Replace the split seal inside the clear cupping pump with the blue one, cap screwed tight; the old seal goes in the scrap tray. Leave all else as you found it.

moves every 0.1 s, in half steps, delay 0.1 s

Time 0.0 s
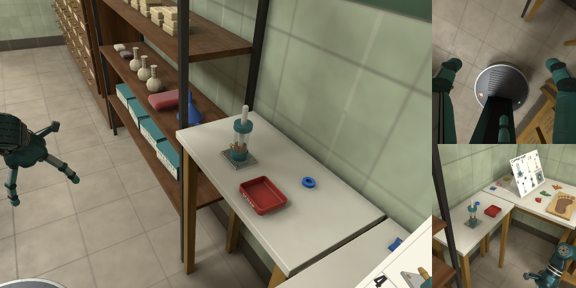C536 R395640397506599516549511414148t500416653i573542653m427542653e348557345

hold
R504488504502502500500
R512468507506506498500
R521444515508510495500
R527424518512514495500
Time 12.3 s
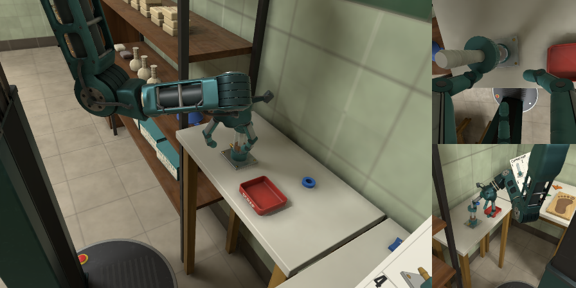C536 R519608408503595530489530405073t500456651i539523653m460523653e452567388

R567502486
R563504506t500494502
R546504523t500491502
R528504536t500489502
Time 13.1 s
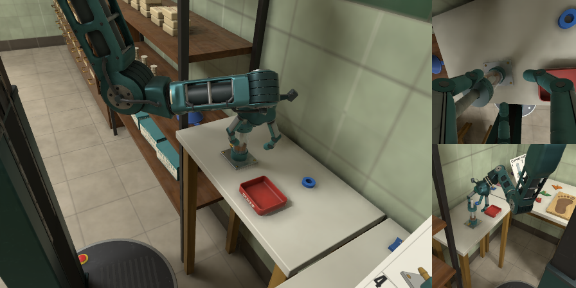C536 R530608416505596529485529405080t500445653i539523653m460523653e460565389

R443500510t500501500
R443500494t500506500
R456500477t500509500
R472502468t500510500
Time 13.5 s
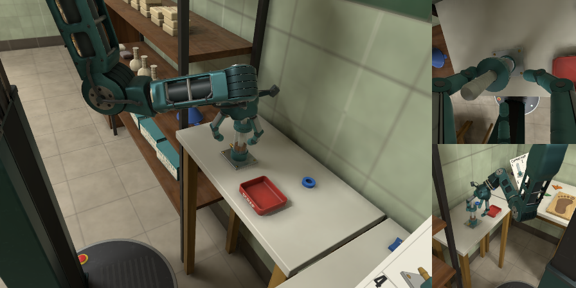C536 R520607416505596529486529405081t500445653i539523653m460523653e451567390

R491502460t500511499
R511502455t500512499
R533502460t500512499
R552500469t500509499
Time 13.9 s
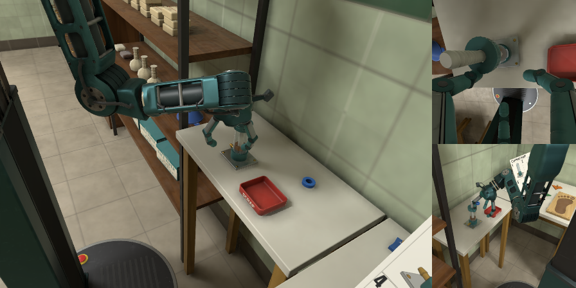C536 R519607409503595530489530405073t500457652i539523653m460523653e452567388

R567502484
R562506504t500496501
R547504521t500493501
R526500534t500490502
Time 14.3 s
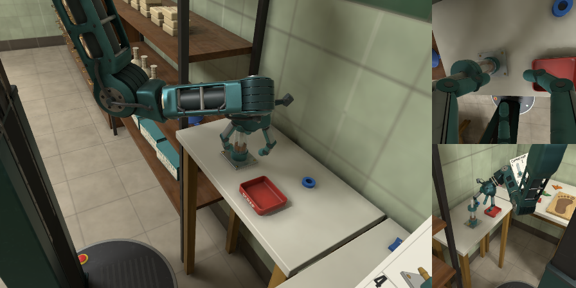C536 R531607407504595529487530405068t500464651i539523653m460523653e461564386

R503500542t500489502
R485500543t500487502
R466500538t500487501
R446500532t500491500
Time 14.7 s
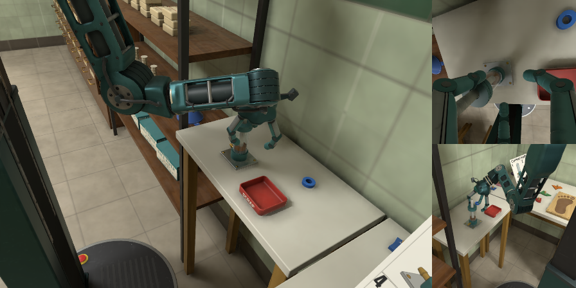C536 R531608416505596529485529405080t500447653i539523653m460523653e460565389

R437498512
R441498494t500504500
R456500477t500507500
R472502466t500508500
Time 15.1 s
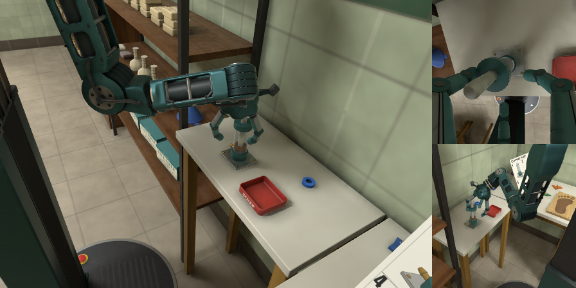C536 R520607416505596529486529405081t500445653i539523653m460523653e451567390

R491502458t500509499
R511502457t500510499
R532500462t500511499
R552500469t500509500
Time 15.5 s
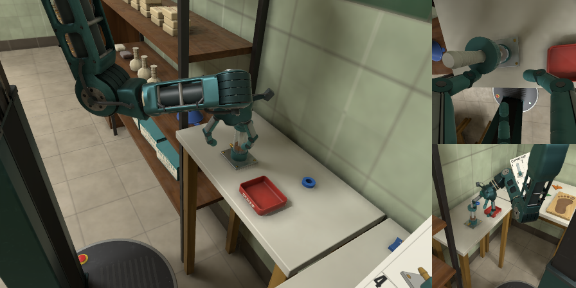C536 R518607409503595530489530405075t500454652i539523653m460523653e452567388

R569504482t500505500
R568508502t500496501
R550506523t500493502
R526502534t500491502
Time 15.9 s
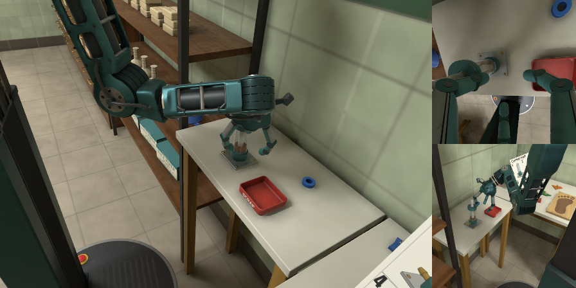C536 R533607408504595529486530405071t500460652i539523653m460523653e462564386

R501500540t500491502
R483500543t500492501
R467502546t500494500
R459500545498498502500
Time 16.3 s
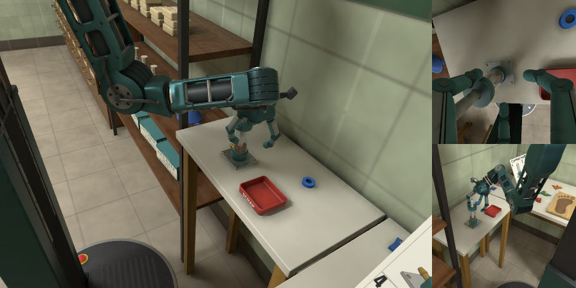C536 R531607416504596529486529405078t500449653i539523653m460523653e460565389

R470492538484500503500t500503499
R490486531468500504500t500503500
R504484524460500505500t500503500
R505486518462508506500i497499500m503498500
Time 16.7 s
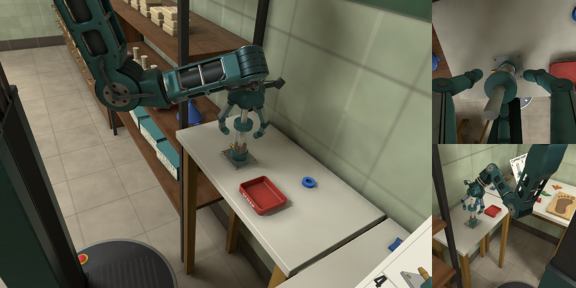C536 R527605422502599510486510402076t500452653i539523653m460523653e460565393

R503492508478546507500t500505500i496497500m505497500
R500496502492578503500t500505500
R496498498500562500500t500505500i496498500m505497500
R498498500t500505500m503498500
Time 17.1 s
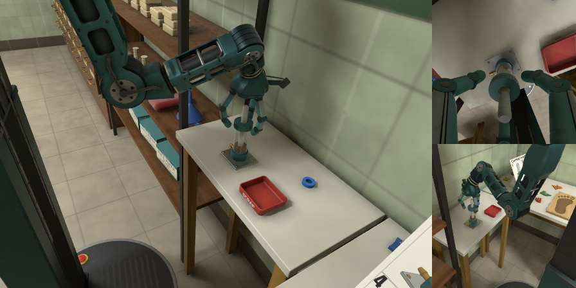C536 R527603423500600500448500415065t500458653i535520653m466520653e457566395

Rt500506499i492496498m507496498
Rt500502500i498499500m502499500
Rt500505500i496498500m504497500
Rt500505500i497498501m503498501
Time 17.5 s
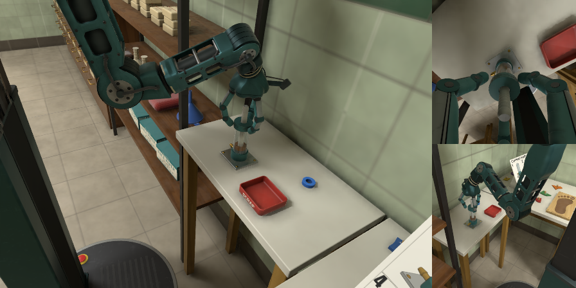C536 R528604423500600500448500415056t500462653i531518652m469518652e457566395

Rt500505500m504498500
Rt500501500i499499500m502499500
Rt500507498i490494496m511494496
Rt500513495i483490492m518490492
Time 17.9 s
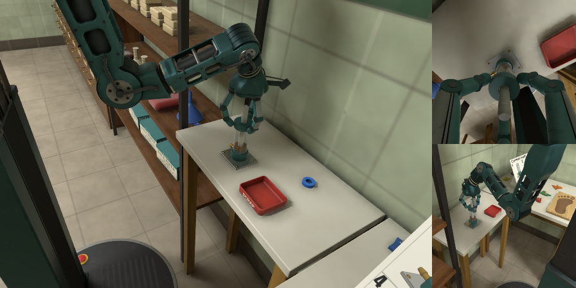C536 R527604423500600500448500415049t500467652i528516652m472516653e457566395

Rt500514495i482490492m518490492
R500498500500494500500t500512496
R500500500500456500500t500512496i483490493m518490492
R500500500500422500500t500513496m518489492
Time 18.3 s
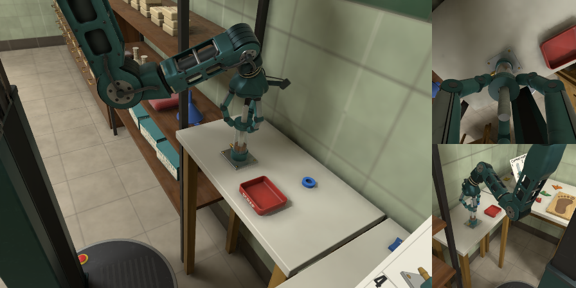C536 R527604423500600500459500409046t500468652i527516651m473515652e458565395

R502498500500438500500i482490493
R502494500500474500500
R500492500
R500492500
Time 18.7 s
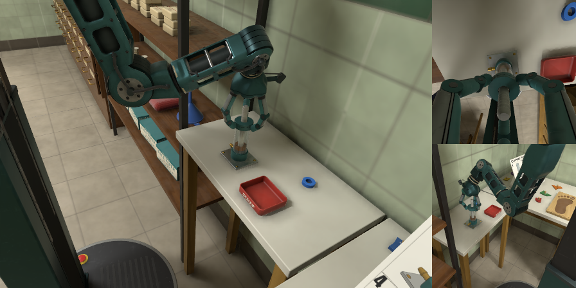C536 R527603423500600500486500401046t500468652i527515651m473515652e462564395

R498494500i483491494
R500498500
Rt500512496m517490493
hold
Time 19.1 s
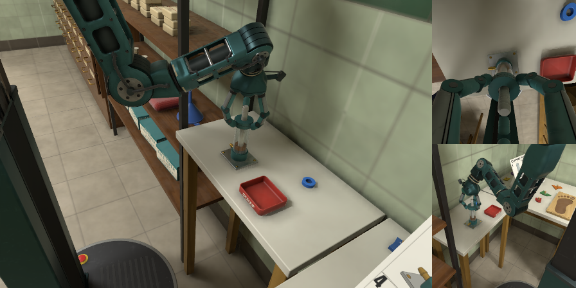C536 R527602423500600500485500401046t500468652i527516652m473515652e462564395

R500496500500502500500i484491494m516491494
R498478500500514500500
R498458502500526500500
R500446502500534500500t500511496i485492494
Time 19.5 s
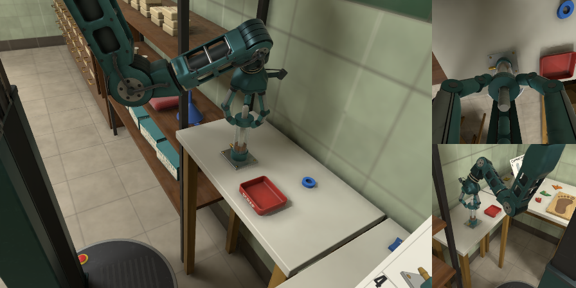C536 R527598423500600500476500403046t500468652i527516652m473516652e462564396

R502440500500538500500
R502440500500538500500
R506444500500538500500
R526466498500538500500
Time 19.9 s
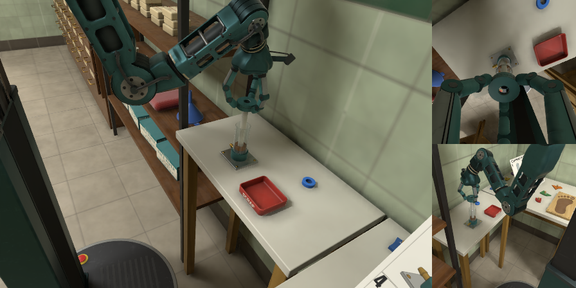C536 R528586423501600500451500413046t500468652i527516652m473516652e464563397

R552488495500538502500
R576508491500538502500
R587522488500538500500
R591532486498538498500
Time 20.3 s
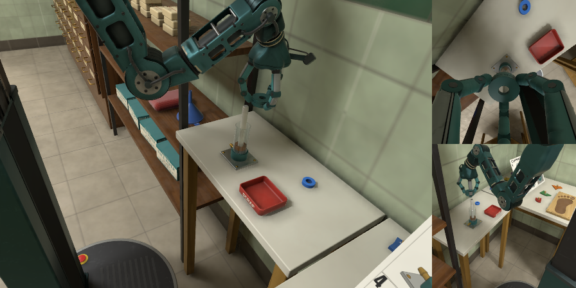C536 R542586422499600500429499430046t500468652i527516652m473516652e473560398

R587542486498536498500
R569564490500528498500
R550588493500520498500
R524604496500510496500
